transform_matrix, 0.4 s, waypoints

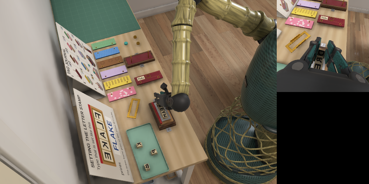R 630 95 99, 40 -58 -71, -90 -40 -17, 23. Camera 599 847 1203, 11 -57 -81, -99 -10 -6
matrix: 0.187 -0.898 0.398 0.630 -0.710 -0.404 -0.577 0.095 0.679 -0.175 -0.713 0.099; gripper: 0.023

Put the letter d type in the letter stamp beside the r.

matrix: 0.188 -0.898 0.399 0.629 -0.710 -0.404 -0.576 0.097 0.678 -0.175 -0.714 0.089; gripper: 0.014
